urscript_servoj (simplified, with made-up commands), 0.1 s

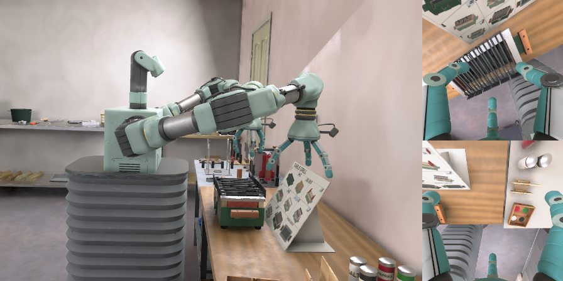R joints 112 43 -95 81 -121 127 -67, 545 -298 310, 0 0 -100, -50 -87 0, 142, tips 0 -97 137, 84 49 137, -84 48 137. L joints 122 29 -106 102 -95 103 -54, 462 120 299, 0 1 -100, 0 -100 -1, 93, tips 0 55 147, 47 -27 146, -47 -27 146. Torso joints 355. Base. Camera 205 -1334 517, 7 99 -12, 100 -6 4
right: servoj([1.9530, 0.7472, -1.6623, 1.4054, -2.1198, 2.2250, -1.1745])
right: rq_move(0)
right: set_thumb([0.000, -0.097, 0.137])
right: set_index([0.084, 0.049, 0.137])
right: set_middle([-0.084, 0.048, 0.137])
left: servoj([2.1281, 0.5031, -1.8519, 1.7838, -1.6595, 1.7933, -0.9395])
left: rq_move(88)
left: set_thumb([0.000, 0.055, 0.147])
left: set_index([0.047, -0.027, 0.146])
left: set_middle([-0.047, -0.027, 0.146])
set_torso([0.355])
set_base([0.000, 0.000, 0.0000])

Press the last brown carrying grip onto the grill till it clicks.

right: servoj([1.9529, 0.7469, -1.6626, 1.4045, -2.1199, 2.2249, -1.1751])
right: set_index([0.084, 0.048, 0.137])
left: servoj([2.1534, 0.5443, -1.8628, 1.7729, -1.6570, 1.8134, -0.9980])
left: rq_move(87)
set_base([0.000, 0.000, -0.0001])
